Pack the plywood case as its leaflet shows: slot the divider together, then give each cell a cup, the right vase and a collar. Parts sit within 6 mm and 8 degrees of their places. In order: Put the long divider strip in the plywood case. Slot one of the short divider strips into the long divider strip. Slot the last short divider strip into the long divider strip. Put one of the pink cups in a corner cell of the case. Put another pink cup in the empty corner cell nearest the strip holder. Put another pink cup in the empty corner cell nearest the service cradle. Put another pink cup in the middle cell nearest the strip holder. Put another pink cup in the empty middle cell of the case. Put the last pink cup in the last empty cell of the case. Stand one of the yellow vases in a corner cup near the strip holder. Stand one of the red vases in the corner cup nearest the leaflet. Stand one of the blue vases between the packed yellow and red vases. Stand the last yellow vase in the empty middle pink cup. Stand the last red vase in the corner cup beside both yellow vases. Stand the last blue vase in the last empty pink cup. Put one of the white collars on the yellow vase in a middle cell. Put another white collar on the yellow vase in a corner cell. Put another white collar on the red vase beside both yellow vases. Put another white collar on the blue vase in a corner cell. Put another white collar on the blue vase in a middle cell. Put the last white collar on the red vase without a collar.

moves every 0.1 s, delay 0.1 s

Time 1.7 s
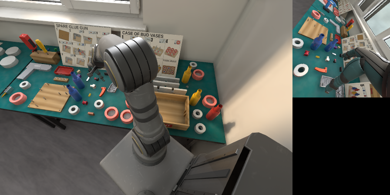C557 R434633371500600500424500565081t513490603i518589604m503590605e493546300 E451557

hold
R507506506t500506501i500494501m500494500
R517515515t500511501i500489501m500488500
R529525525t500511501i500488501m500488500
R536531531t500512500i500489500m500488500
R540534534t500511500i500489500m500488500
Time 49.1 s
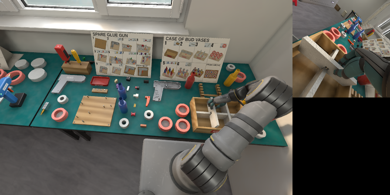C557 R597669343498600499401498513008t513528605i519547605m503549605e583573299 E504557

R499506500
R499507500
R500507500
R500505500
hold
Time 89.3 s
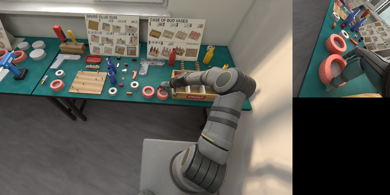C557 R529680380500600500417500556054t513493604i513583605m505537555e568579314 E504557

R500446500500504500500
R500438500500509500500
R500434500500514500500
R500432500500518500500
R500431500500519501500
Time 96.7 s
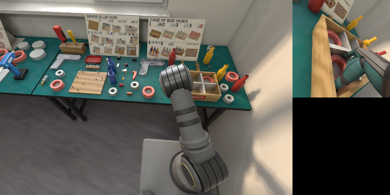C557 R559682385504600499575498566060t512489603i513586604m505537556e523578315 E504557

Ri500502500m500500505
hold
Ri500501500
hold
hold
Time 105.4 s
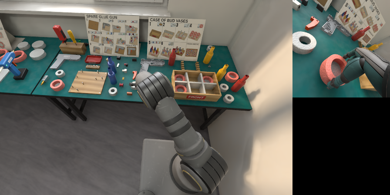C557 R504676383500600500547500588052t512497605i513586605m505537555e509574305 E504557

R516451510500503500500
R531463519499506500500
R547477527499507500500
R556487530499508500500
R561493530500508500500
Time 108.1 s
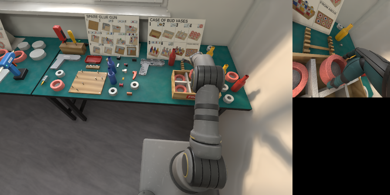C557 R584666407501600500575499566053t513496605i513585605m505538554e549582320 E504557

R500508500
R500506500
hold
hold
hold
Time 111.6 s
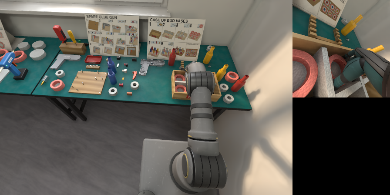C557 R584682407502600500575499566060t513490603i513589604m505537559e548592324 E504557

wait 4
Rt500499500
hold
hold
R500498500
R500490500
R500480500
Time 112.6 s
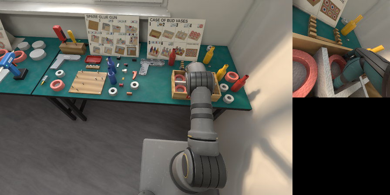C557 R584681407502600500575499566061t513490603i513589604m505537561e548591324 E504557

R500467500
R498458499500499500500
R486458496500495500500m500500501
R472464492500490500500
R455477488500487500500e485466483
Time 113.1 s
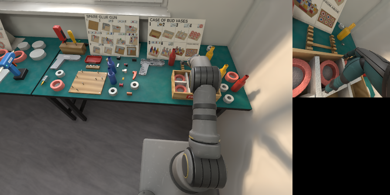C557 R580665406502600500572499569061t513489603i513589604m505537562e546579319 E504557

R443488485500486501500
R437496483500487501500
R435499483499487501500
R435500483499487500500
R435500483499487500500
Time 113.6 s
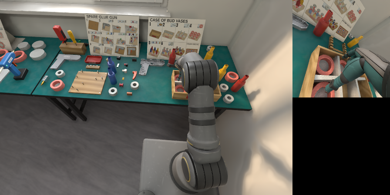C557 R554663399501600501557499582061t513489603i513589604m505537562e535569313 E504557

R435500482500487500500
R435500482500487501500
R435500482500487501500
R435500483499487501500
R436499483499487500500
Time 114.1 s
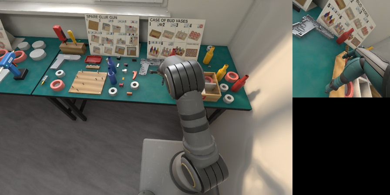C557 R526663391501600501539499592061t513489603i513589604m505537562e523565306 E504557

R436499483499487500500
R436500483500486500500
R435500483500487501500
R435500483500487501500e485502491
R435500483500487501500
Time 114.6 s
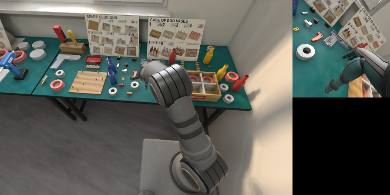C557 R498663383500600500521499598061t513489603i513589604m505537562e514565301 E504557

R436500483500487500500
R435499482500487500500
R435499482500487500500
R436499483500486501500
R436500483499486501500
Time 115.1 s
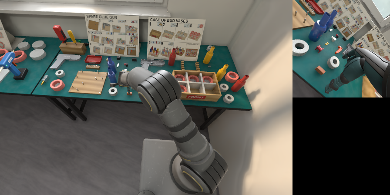C557 R470662376501600501501499600061t513489603i513589604m505537562e508568298 E504557

R436499483500487501500
R436499483500487500500
R436500483500487500500
R437504483500486501500
R440511484500485501500
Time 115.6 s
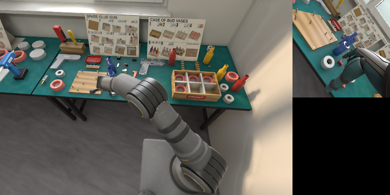C557 R442663368501600500481500598061t513489603i513589604m505537562e500576298 E504557

R455523488500486501500
R471531492500488501500
R487526496500492501500
R495514499
hold
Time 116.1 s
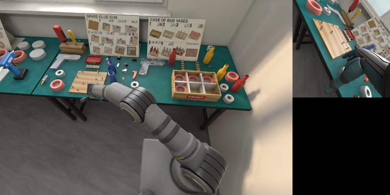C557 R429672364500600500466500594061t513489603i513589604m505537562e495587300 E504557

hold
hold
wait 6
B500502500
B502508500
B505517500
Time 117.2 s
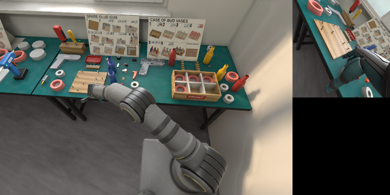C557 R428673365500600500466500594061t513489603i513589604m505537562e494587300 E504557

R500500501 B508527501
B511537501
B513546501
B515553501
B517558501
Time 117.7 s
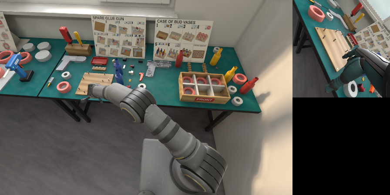C557 R428672365500600500466500594061t513489603i513589604m505537562e492587301 E504557

B518562501
B519566502
B520567502
B520567501
B519566501
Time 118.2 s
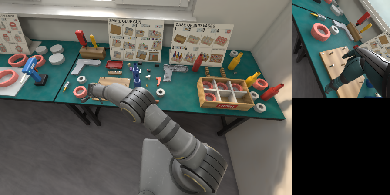C557 R429673365500600500466500594061t513489603i513589604m505537562e492587301 E504557

B518563501
B516558501
B515551501
B513544501
B511536501
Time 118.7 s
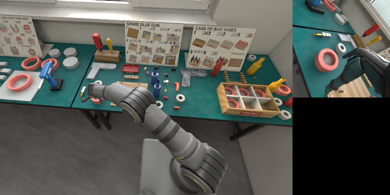C557 R429673365500600500466500594061t513489603i513589604m505537562e494586301 E504557

B508527501
B505517501
hold
hold
hold
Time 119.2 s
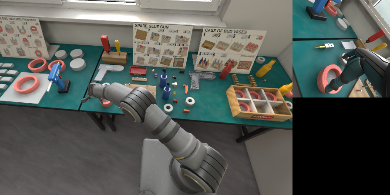C557 R429672364500600500466500594061t513489603i513589604m505537562e496586300 E504557

B500500500
hold
R503499501
R513499502500501500500
R520498504
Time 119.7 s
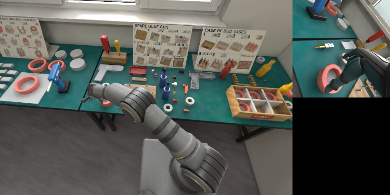C557 R429672365500600500466500594061t513489603i513589604m505537562e496586300 E504557

R518499503
R510499502500501500500
hold
hold
hold
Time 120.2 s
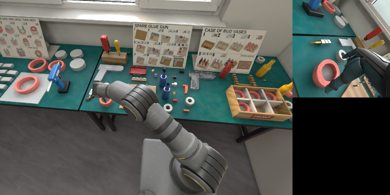C557 R434672366500600500468500595061t513489603i513589604m505537562e497583300 E504557

hold
hold
R500499500
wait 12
R500510501
R500520501
R501524501
R501521500
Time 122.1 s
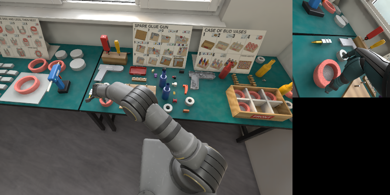C557 R433676366500600500468500595061t513489603i513589604m505537562e495587300 E504557

R502517500
R501515500
hold
R501504500
R501501500
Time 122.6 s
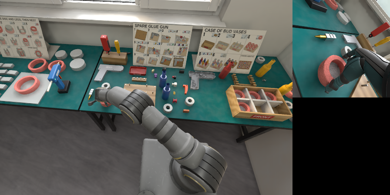C557 R434683366500600500468500595061t513489603i513589604m505537562e494591300 E504557

Rt500507501i500493501
Rt500509501i500491501
Rt500508501i500492501
Rt500505501i500496501
Rt500508502i500491502m500500498
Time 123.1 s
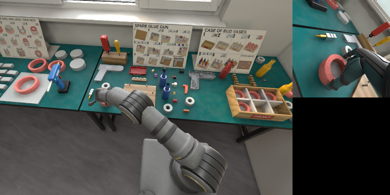C557 R434683366500600500468500595054t513494604i513584604m505537562e494591300 E504557

Rm500500497
Rt500510502i500489502
Rm500500497
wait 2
R501486500i500491501m500500497
R501471500
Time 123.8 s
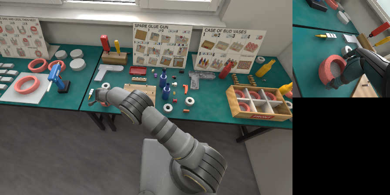C557 R434683366500600500468500595052t513495605i513582605m505537558e494590300 E504557

R501452500500501500500
R501440500500502500500
R501430500500504500500
R504426501500507500500
R516430503499509500500
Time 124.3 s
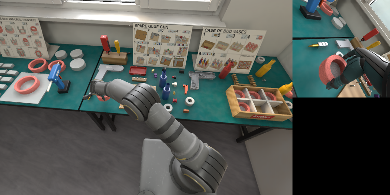C557 R434661366500600501470499596051t513495605i512581605m505537555e500576298 E504557

R532439507499510500500t499509501m500500499
R551458512499510500500
R564477515500510500500
R572491517500510500500
R575497518500509500500
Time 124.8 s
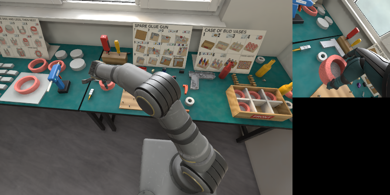C557 R451641370499600500484499599051t512496604i512582605m505537555e512562294 E504557

R576499518499509499500
R576500518499509499500
R575500518500509499500
R575500518500509500500
R575500519500509500500
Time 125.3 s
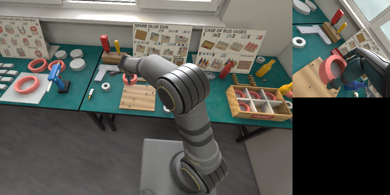C557 R483641378500600500498500600051t512496604i512582605m505537554e523555293 E504557

R575500519500509500500
R575500519500509500500
R575500518500509499500
R575499516500509500500
R576499514500509500500
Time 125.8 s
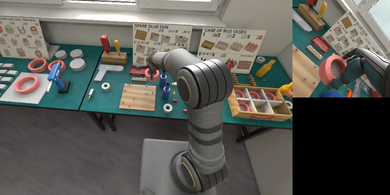C557 R515641386500600500511500599051t512496604i512582605m505537554e533554295 E504557

R577499510500509500500
R577500506500509500500
R577500502500508499500
R577500499500508500500
R577500495500509500500
